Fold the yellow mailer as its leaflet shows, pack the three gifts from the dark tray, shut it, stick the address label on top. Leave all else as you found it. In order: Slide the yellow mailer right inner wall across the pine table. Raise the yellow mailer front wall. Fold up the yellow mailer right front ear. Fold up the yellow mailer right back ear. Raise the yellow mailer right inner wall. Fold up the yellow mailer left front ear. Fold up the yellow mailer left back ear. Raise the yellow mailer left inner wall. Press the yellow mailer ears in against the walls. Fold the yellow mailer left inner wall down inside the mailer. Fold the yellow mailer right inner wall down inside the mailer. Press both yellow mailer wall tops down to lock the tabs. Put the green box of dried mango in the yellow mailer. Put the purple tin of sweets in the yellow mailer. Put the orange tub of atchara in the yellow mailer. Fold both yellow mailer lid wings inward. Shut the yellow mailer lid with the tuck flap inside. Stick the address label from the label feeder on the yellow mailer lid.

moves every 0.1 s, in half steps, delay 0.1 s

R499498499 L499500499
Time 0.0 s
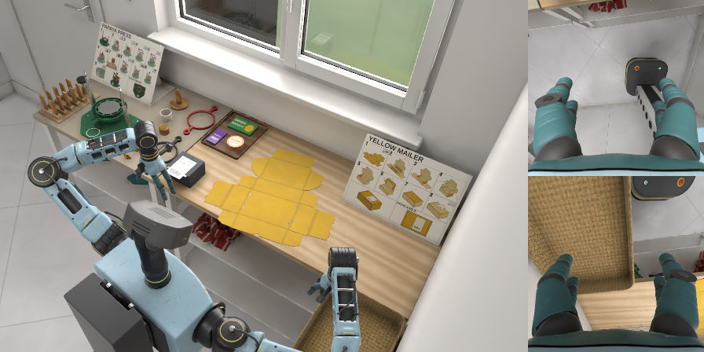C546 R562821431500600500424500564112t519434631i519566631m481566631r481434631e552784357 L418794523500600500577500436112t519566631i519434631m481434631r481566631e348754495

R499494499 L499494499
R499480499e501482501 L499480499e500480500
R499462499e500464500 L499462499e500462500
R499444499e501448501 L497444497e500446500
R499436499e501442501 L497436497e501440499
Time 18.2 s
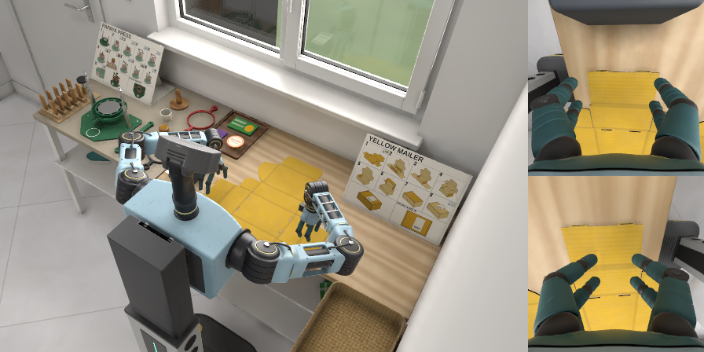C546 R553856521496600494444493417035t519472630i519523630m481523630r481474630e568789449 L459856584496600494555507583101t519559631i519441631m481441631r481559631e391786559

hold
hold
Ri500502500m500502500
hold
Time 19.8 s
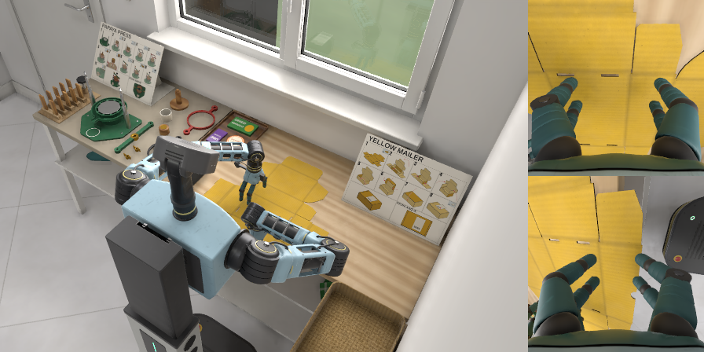C546 R509860517520593530449537422050t519467631i519533631m481533631r481467631e561800455 L504860574498600498555502584101t519559631i519441631m481441631r481559631e429791555

R452502494
hold
hold
hold
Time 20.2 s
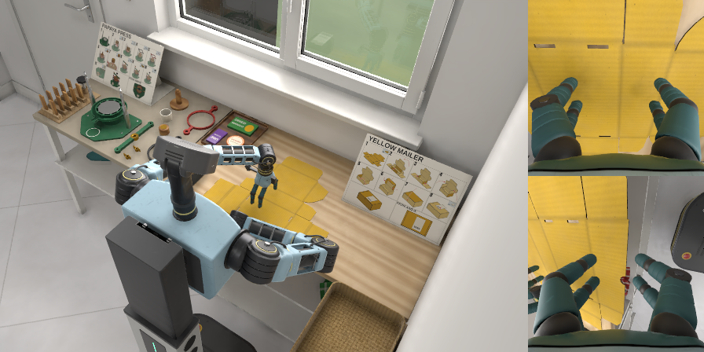C546 R501860517524590537451544425050t519467631i519533631m481533631r481467631e555805460 L512860572499600500554500584101t519559631i519441631m481441631r481559631e440791550

hold
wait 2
R501502499
hold
hold
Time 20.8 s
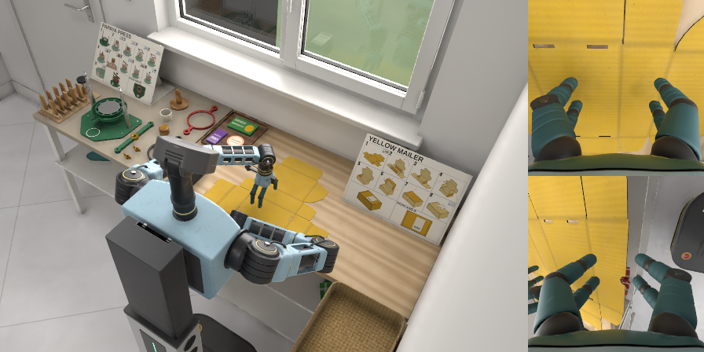C546 R501861517524590537451544425050t519467631i519533631m481533631r481467631e555805460 L512860572500600500554500584101t519559631i519441631m481441631r481559631e440791550

hold
hold
R496510501 L499520499
R493520504 L499538499
R492528506 L499544499
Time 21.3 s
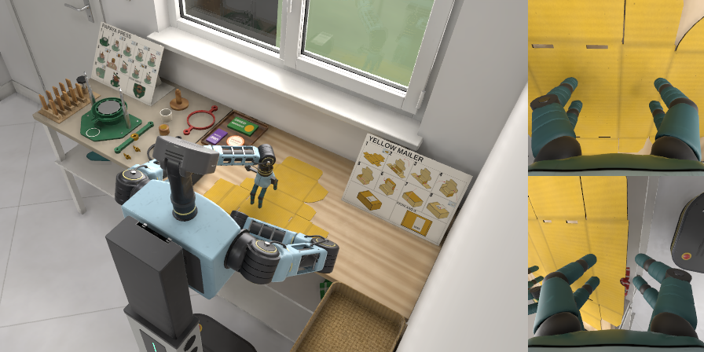C546 R501862517524590537451544424050t519467631i519533631m481533631r481467631e554806460 L512863572500600500554500584101t519559631i519441631m481441631r481559631e441792549

R494530506 L499534499
R499530507 L499520499
R504528510
R511522517 L499508499
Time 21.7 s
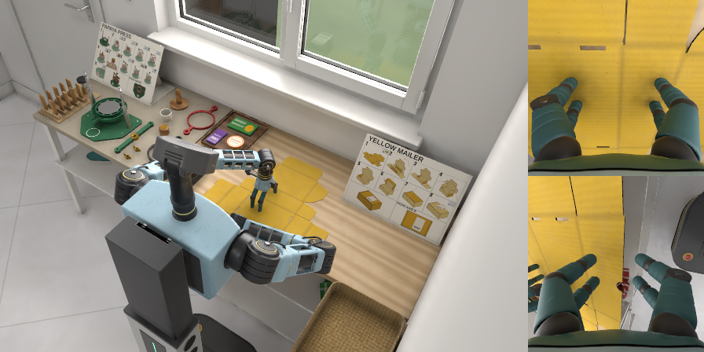C546 R500867518524590537451544425050t519467631i519533631m481533631r481467631e553807460 L512867572500600500554500584102t519559631i519441631m481441631r481559631e442793548

R517516523
R518508527e503490508
R518500527
R510484518
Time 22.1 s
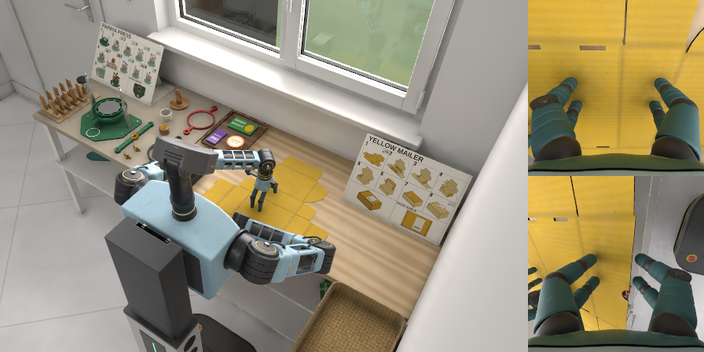C546 R503869522524590537451544424050t519467631i519533631m481533631r481467631e553806461 L512867572500600500554500584102t519559631i519441631m481441631r481559631e442793548

R506470508499500501500
R503460506 Lm500501501
R506458508497500503500
R510458516 Li500501501
